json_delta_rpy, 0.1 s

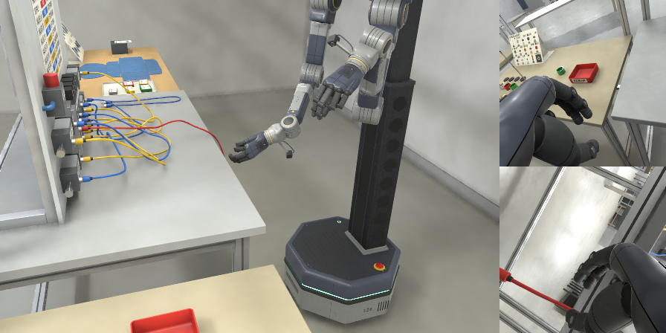R 503 -46 772, 61 -70 -37, 69 70 -18, 35, tips 15 22 124, 24 72 125, 6 71 125, -10 40 66, -22 39 59. L 412 454 1102, 32 -8 -94, -78 -60 -21, 27, tips 15 -26 124, 23 -68 125, 6 -68 126, -10 -41 66, -22 -39 60. Base. Camera 932 1434 1492, -28 -85 -45, -95 31 1

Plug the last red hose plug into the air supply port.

{"right": {"position": {"x": 6.7, "y": -7.5, "z": -4.5}, "rotation": {"roll": -0.4, "pitch": 0.4, "yaw": 0.0}}}
